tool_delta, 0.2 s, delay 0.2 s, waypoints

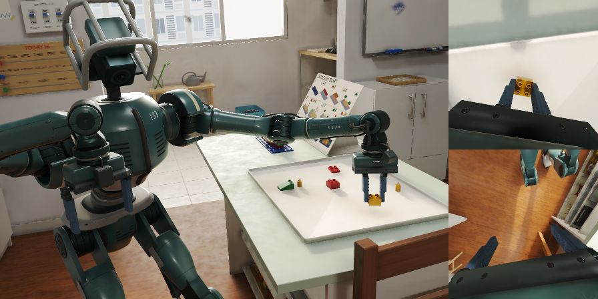R -275 376 775, 0 100 0, 72 0 70, 110. L 380 507 1057, -1 99 -12, -99 1 12, 31. Base. Camera 558, -2 31 95, 100 7 0

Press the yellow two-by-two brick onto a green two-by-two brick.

R500500500 L399546458499499500469 B500500500
